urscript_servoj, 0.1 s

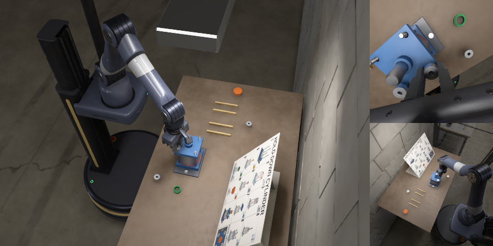R joints 35 35 84 0 61 164, 442 -266 144, 0 0 -100, -33 -94 0, 25. Torso joints 532. Base. Camera 755 -1036 1345, -21 58 -78, 96 27 -5
servoj([0.6111, 0.6068, 1.4589, 0.0032, 1.0730, 2.8671])
rq_move(198)
set_torso([0.532])
set_base([0.000, 0.000, 0.0000])

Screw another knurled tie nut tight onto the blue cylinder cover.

servoj([0.6122, 0.6060, 1.4586, 0.0028, 1.0747, 2.8778])
rq_move(209)
set_base([0.000, 0.000, -0.0002])
